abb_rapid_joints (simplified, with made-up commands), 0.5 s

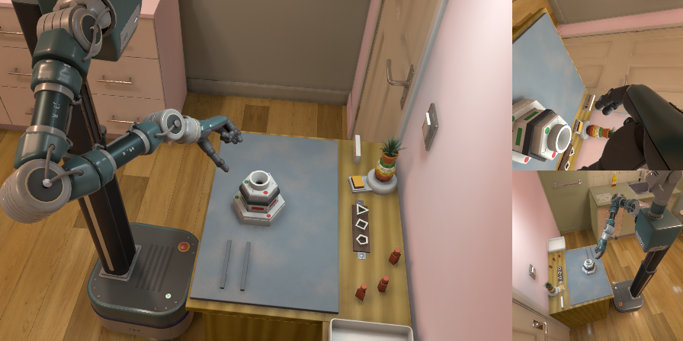R joints 21 74 -63 140 13 -32 -11, 375 -117 232, 66 -5 -75, 8 100 0, 85, tips 15 -3 124, 23 97 125, 7 96 126, -10 40 66, -21 39 59. Torso joints 915. Base. Camera 569 -993 1178, -10 66 -75, 98 17 2
MoveAbsJ [21.3,74.2,-62.6,140.5,13.3,-31.7,-11.4], v10, fine, tool0;
g_MoveTo 84.8;
Set_thumb [14.6,-3.2,124.3];
Set_index [23.2,96.8,125.4];
Set_middle [6.6,96.3,125.7];
Set_ring [-9.8,40.1,66.1];
Set_little [-21.4,38.7,59.5];
Set_torso [915.4];
Set_base [0.0,0.0,0.0];

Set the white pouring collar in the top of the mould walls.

Stop;
